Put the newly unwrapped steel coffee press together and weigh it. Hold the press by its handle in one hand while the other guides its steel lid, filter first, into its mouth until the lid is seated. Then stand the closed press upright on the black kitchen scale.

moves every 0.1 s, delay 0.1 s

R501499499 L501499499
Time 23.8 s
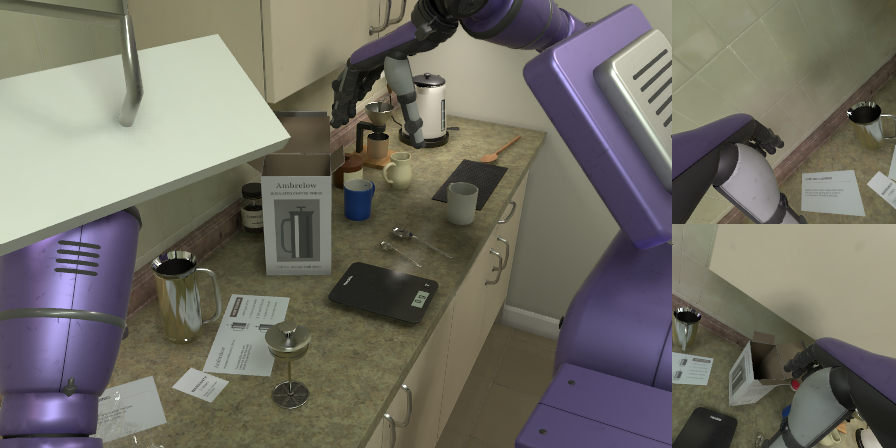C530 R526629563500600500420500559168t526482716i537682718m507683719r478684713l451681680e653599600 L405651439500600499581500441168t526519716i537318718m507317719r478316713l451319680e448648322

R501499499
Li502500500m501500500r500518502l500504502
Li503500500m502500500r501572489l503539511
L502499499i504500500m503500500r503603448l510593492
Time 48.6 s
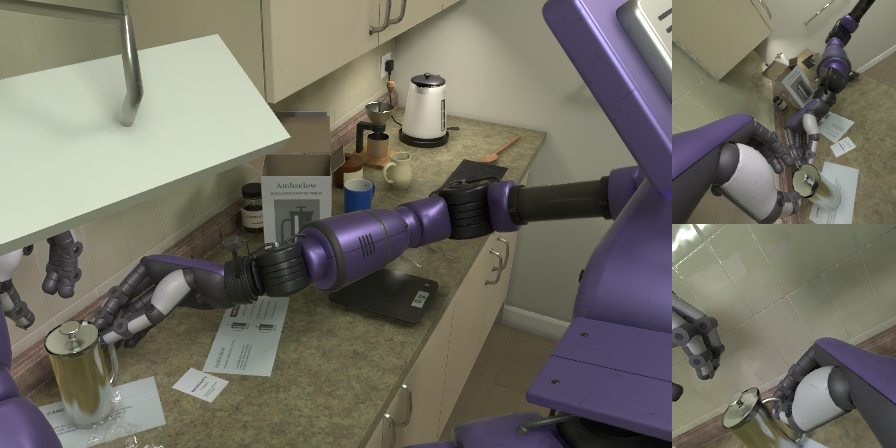C530 R401689467430539440434496575000t525570717i536592720m507599718r478594712l452595691e579669547 L391651441498600507471506404051t526456718i541380720m511379719r482427610l462431601e449638331

R511469503497501503500e502493507 L497491488499501500500r500501503
R523478510e510498516 L500497495l501501502
R534488515498501502500e520506524 L501499499r500501502
R541497518e526513527 Lr500502502
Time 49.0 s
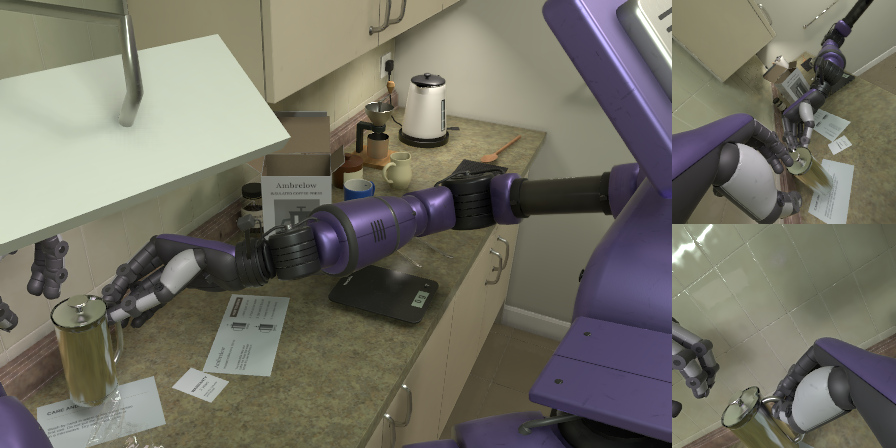C530 R407677470427536442436495577000t526570717i536592720m507599718r478594712l452595691e582666552 L388647435499600507470506405051t526456718i541380720m511379719r483428614l463432604e448635329

R542498517498500501500e529514527
R541499517e529511526
R541498517498499501500e531509526
R542499518498500501500e532509525
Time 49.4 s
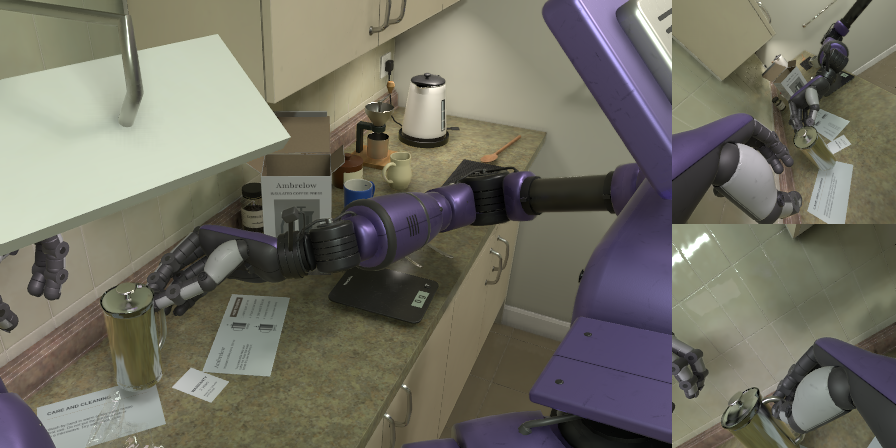C530 R425677479425536445439495579000t525570717i536592720m507599718r478594712l452595691e594670564 L388647435499600506470505405051t526456718i541380720m511379719r483430616l463432604e448635330

R542498518498500501500e532508524
R541499518e533507523
R541499518498499501500e535506523
R541499520498500501500e536505522
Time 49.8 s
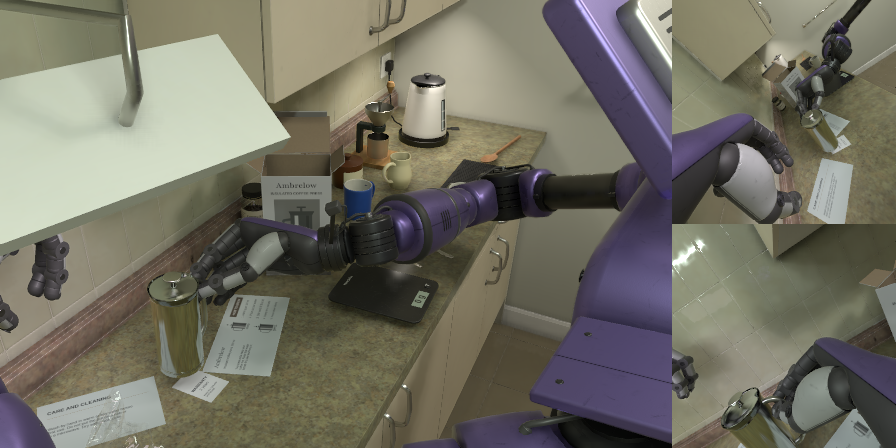C530 R443678488423536447441495581000t525570717i536592720m507599718r478594712l452595691e608673575 L388647435499600506470505405051t526456718i541380720m511379719r483430616l463432604e448635330

R541499520e536503521
R540499521498499500500e538502521
R540500521498500500500e539501520
R540500523e541500519
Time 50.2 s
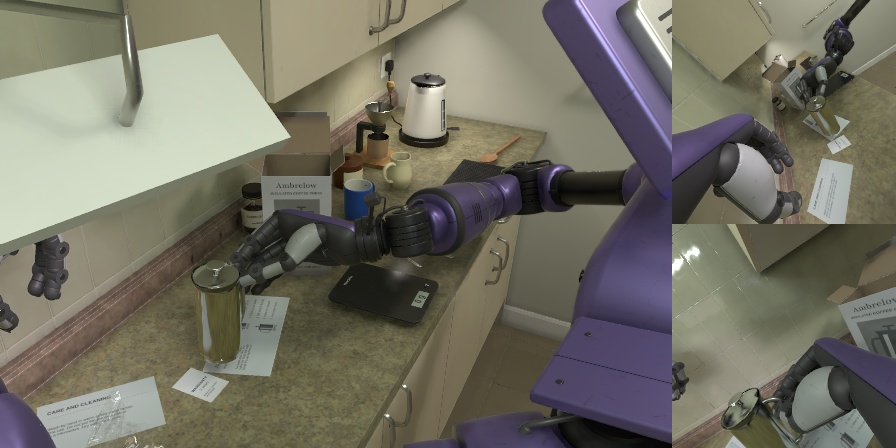C530 R460678498422536448443495582000t525570717i536592720m507599718r478594712l452595691e623675584 L388647435499600506470505405051t526456718i541380720m511379719r483430616l463432604e448635330

R539499523e543498519
R539499524498499501500e544496518
R539499525e546495516
R538499526e547493515
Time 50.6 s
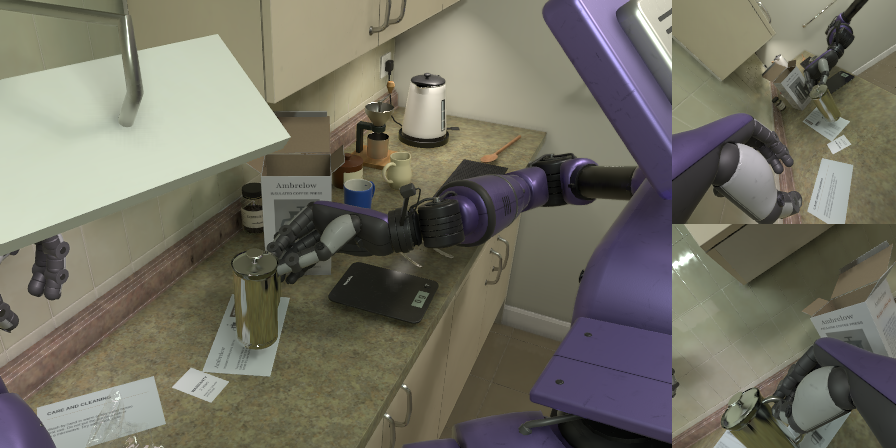C530 R477678508422535449444495583000t525570717i536592720m507599718r478594712l452595691e642673593 L388647435499600506470505405051t526456718i541380720m511379719r483430616l463432604e448635330

R537499527e547490513
R537500528499500500500
R537500529
R536500529e549486509
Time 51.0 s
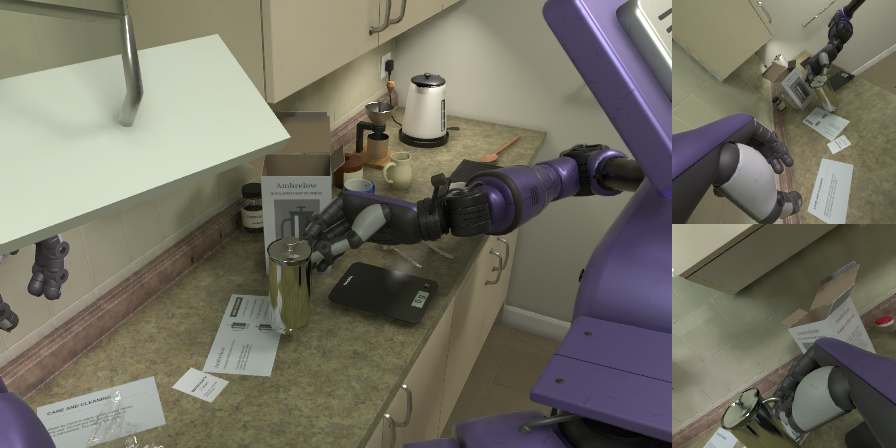C530 R492679520422536449444495583000t525570717i536592720m507599718r478594712l452595691e663670599 L388647435499600506470505405051t526456718i541380720m511379719r483430616l463432604e448635330

R536500530498499501500e550483507
R535499531e550482505
R535500531
R535499531499499501500
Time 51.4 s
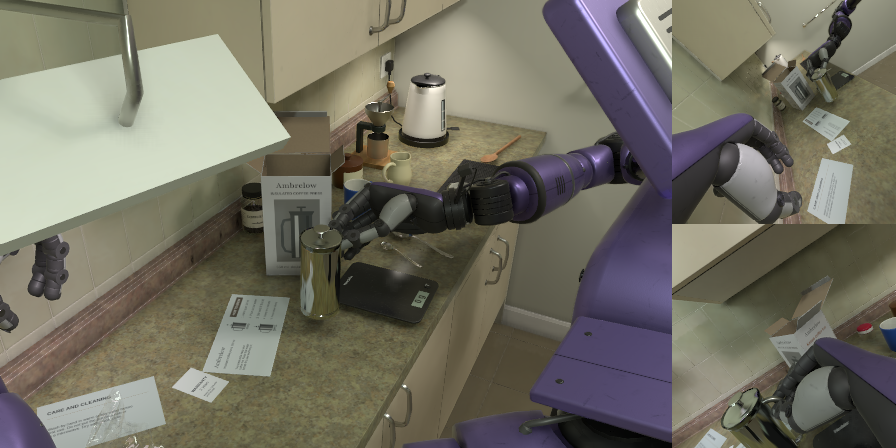C530 R507680534422535449444495583000t525570717i536592720m507599718r478594712l452595691e686663602 L388647435499600506470505405051t526456718i541380720m511379719r483430616l463432604e448635330

R535500531
R534499532e542478497
R534500531498499500500
R532500529
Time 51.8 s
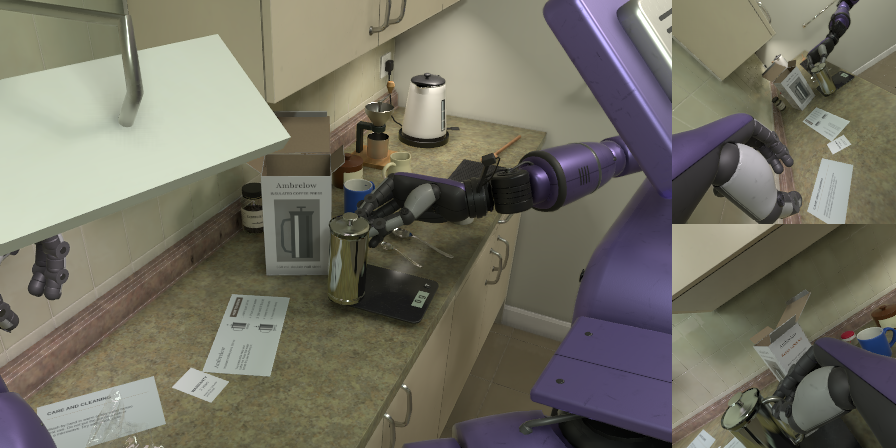C530 R521680547422535448443495582000t525570717i536592720m507599718r478594712l452595691e709653601 L388647435499600506470505405051t526456718i541380720m511379719r483430616l463432604e448635330

R529500527
R522500520
R514499512
R506498504
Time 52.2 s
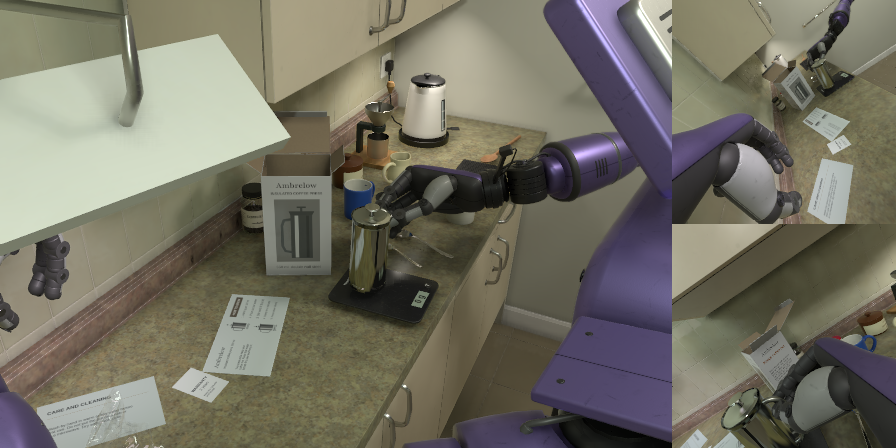C530 R532681558423535447442495581000t525570717i536592720m507599718r478594712l452595691e725644597 L388647435499600506470505405051t526456718i541380720m511379719r483430616l463432604e448635330

hold
R501498499499500501500
hold
hold
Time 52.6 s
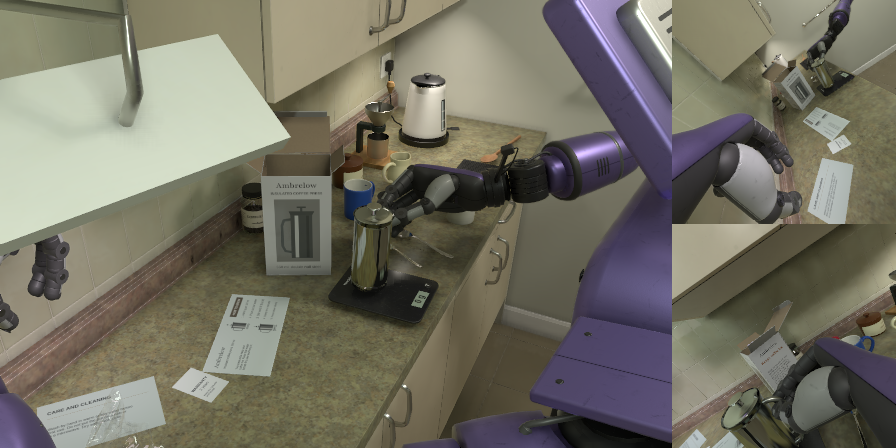C530 R532681558423535447442495581000t525570717i536592720m507599718r478594712l452595691e727643597 L388647435499600506470505405051t526456718i541380720m511379719r483430616l463432604e448635330

hold
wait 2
R502499500 L501499499
hold
hold
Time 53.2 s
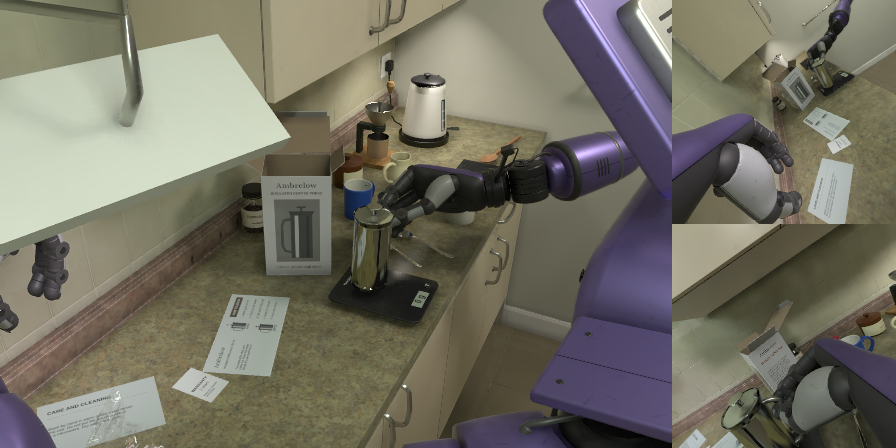C530 R532682558423536447442495581000t525570717i536592720m507599718r478594712l452595691e727643597 L388647435499600506470505405051t526456718i541380720m511379719r483430616l463432604e448635330

hold
R501498495t507525491i499481492m500495498
R500499491499500500500
R499501487499500499500
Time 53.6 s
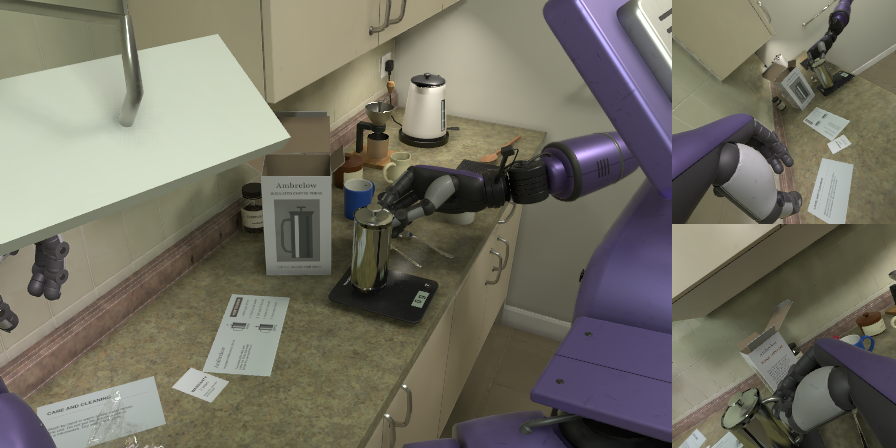C530 R532682557423536447442495581000t525570717i536592720m507599718r478594712l452595691e727644597 L388647435499600506470505405051t526456718i541380720m511379719r483430616l463432604e448635330

R499503485500500499500
R500506488
R500506495
R501503499
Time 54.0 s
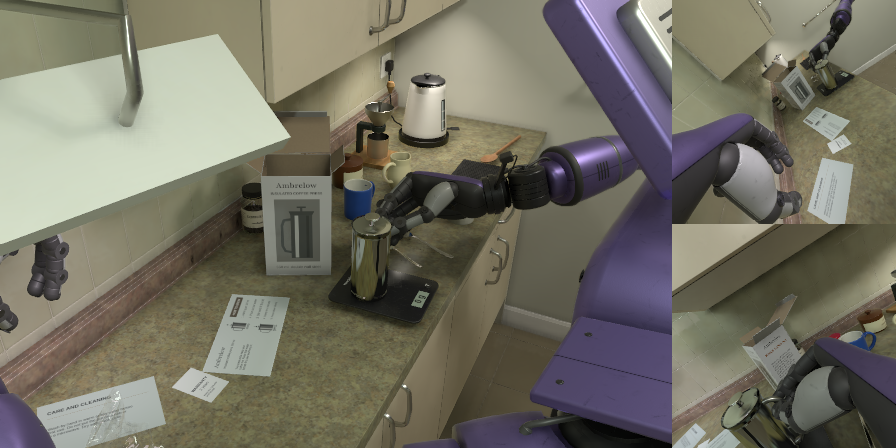C530 R531684553424538448442495581000t525570717i536592720m507599718r478594712l452595691e724646598 L388647435499600506470505405051t526456718i541380720m511379719r483430616l463432604e448635330

hold
hold
hold
R502500500500500500500t505519493i500486494m500496498r500499500
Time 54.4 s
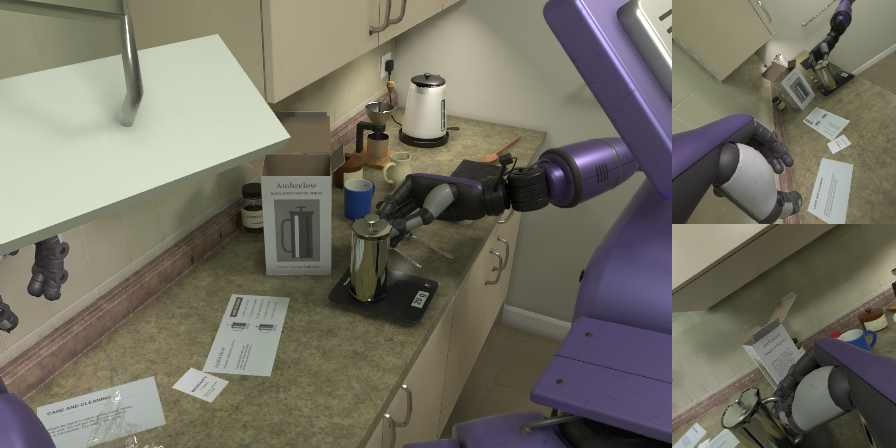C530 R531685553424538447442495581000t526570717i536592720m507599718r478594712l452595691e723647597 L388647435499600506470505405051t526456718i541380720m511379719r483430616l463432604e448635330

Rt502506498i500495498m500499499
Rt500499500i500501500m500501500r500501500l500501500
Rt500498500i499502500m500502500r500503500l500503500
Rt500497500i499503500m500504500r500504500l500504500
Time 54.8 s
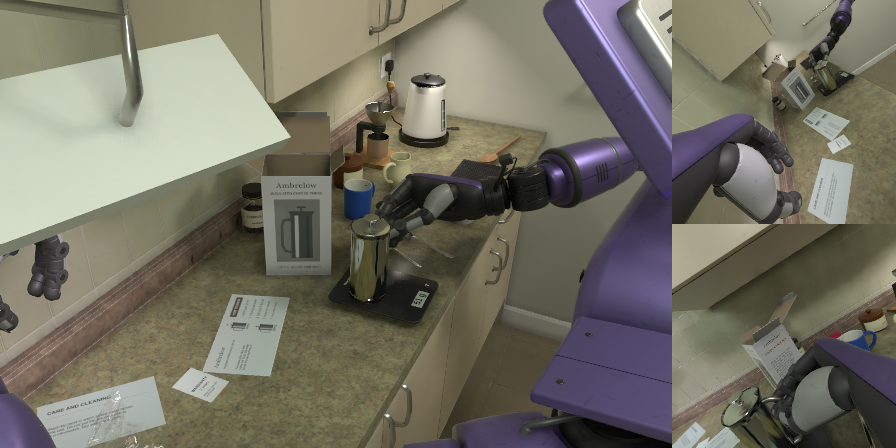C530 R531685553424538448442495581002t526568717i536594720m507600718r478594712l452595691e723646597 L388647435499600506470505405051t526456718i541380720m511379719r483430616l463432604e448635330

Rt500496500i499504500m500505500r500506500l500505500
Rt500487500i500517501m500513501r500513500l501512500
Rt500485500m500510501r500513501l501512500
Rt501489500i501511499m500505501r500510501l500512500 L501499499
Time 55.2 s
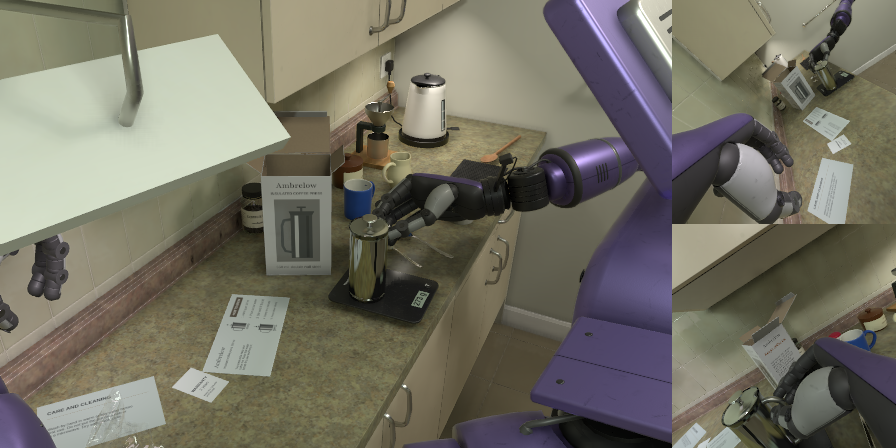C530 R531685553424538447442495581021t526559717i536604720m507609718r478604712l452605691e724646597 L388647435499600506470505405051t526456718i541380720m511379719r483430616l463432604e448635330

Rt501497501i501503499m500499501l499507500
Rr500502500
R505498501
R509495505t500501500
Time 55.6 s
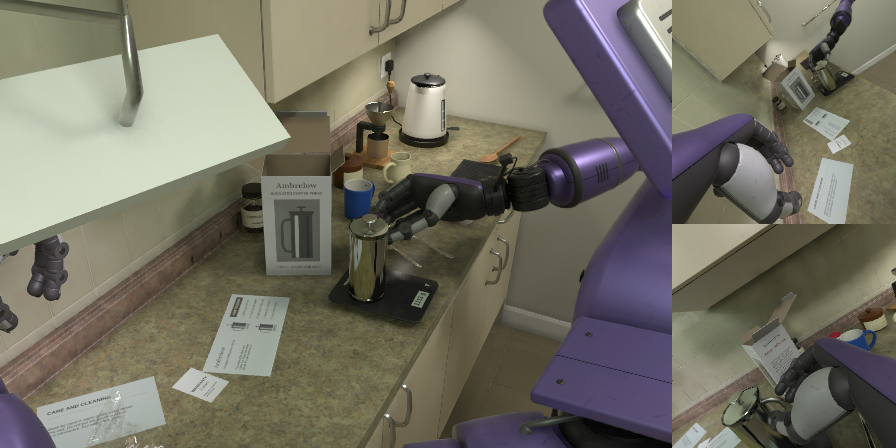C530 R532685553424538447442495581032t526552718i537611719m507611719r478611713l452615691e724646597 L388648435499600506470505405051t526456718i541380720m511379719r483430616l463432604e448635330

R516491510
R521486513
R522477518
R521468520
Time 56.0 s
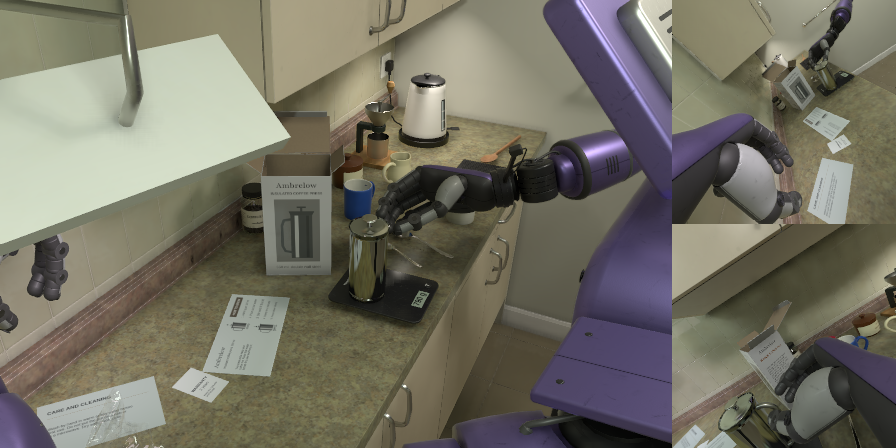C530 R537682557424538448442495581031t526553718i537611719m507611719r478612713l452615691e731641595 L388648435499600506470505405051t526456718i541380720m511379719r483430616l463432604e448635330

R517467519
R514470515
R510479510
R506486506
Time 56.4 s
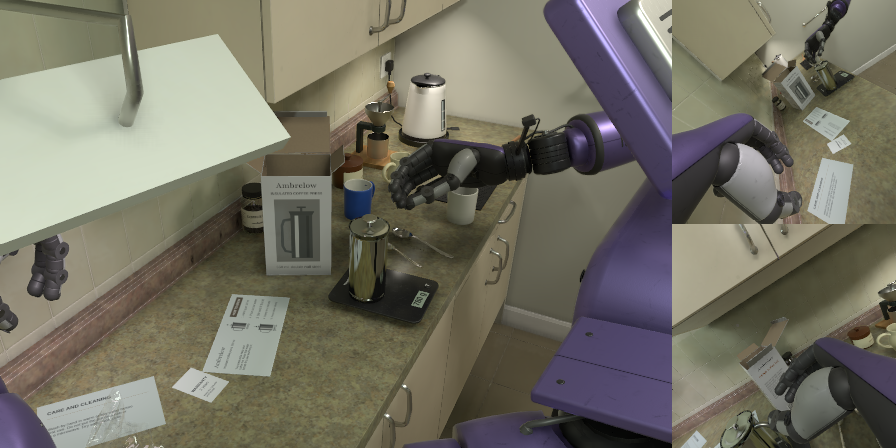C530 R545667565424538447442496581031t526553718i537611719m507611719r478612713l452615691e741630591 L388647435499600506470505405051t526456718i541380720m511379719r483430616l463432604e448635330

R503494502
hold
hold
hold
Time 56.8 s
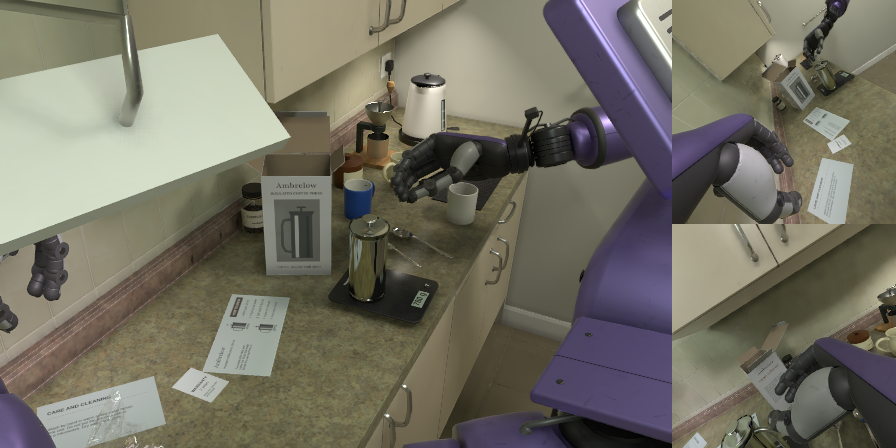C530 R545665567424538447442495581031t526553718i537611719m507611719r478612713l452615691e743628590 L388648435499600506470505405051t526456718i541380720m511379719r483430616l463432604e448635330

hold
hold
R502501499
hold
hold
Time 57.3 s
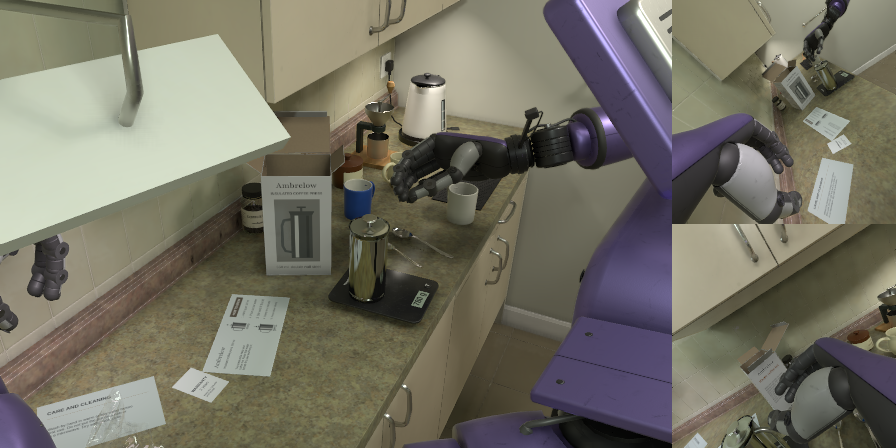C530 R545665567424538447442495581031t526553718i537611719m507611719r478612713l452615691e743628590 L388647435499600506470505405051t526456718i541380720m511379719r483430616l463432604e448635330

hold
hold
hold
hold
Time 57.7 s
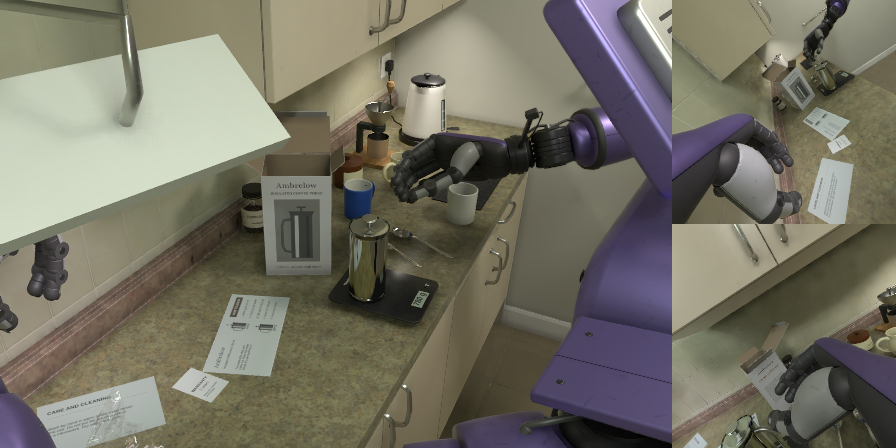C530 R545665567424538447442495581031t526553718i537611719m507611719r478612713l452615691e743628590 L388647435499600506470505405051t526456718i541380720m511379719r483430616l463432604e448635330

hold
hold
hold
hold
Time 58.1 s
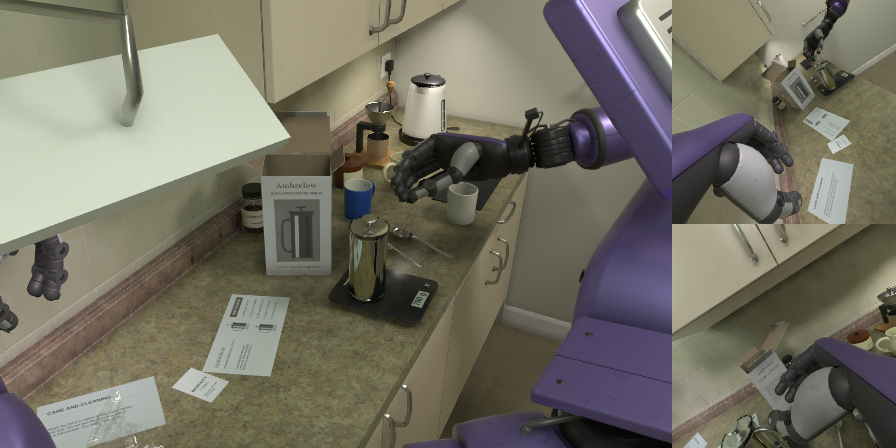C530 R545665567424538447442495581031t526553718i537611719m507611719r478612713l452615691e743628590 L388647435499600506470505405051t526456718i541380720m511379719r483430616l463432604e448635330

done
